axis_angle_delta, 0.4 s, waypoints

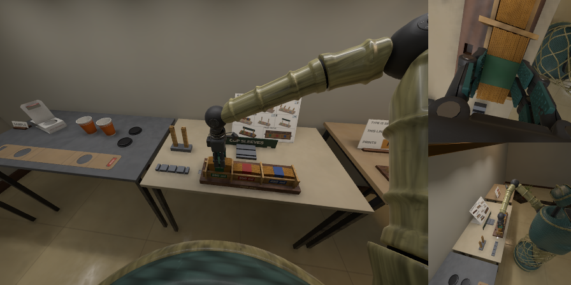R 592 22 934, 0 -9 -100, -100 3 0, 48. Base. Camera 134 8 1443, 75 7 -66, 9 -100 0

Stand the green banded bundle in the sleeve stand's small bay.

position: 0.0 0.0 -2.8; rotation: 0.15 -0.80 0.58 0.7; gripper: 4.5
base: 0.0 0.0 0.0
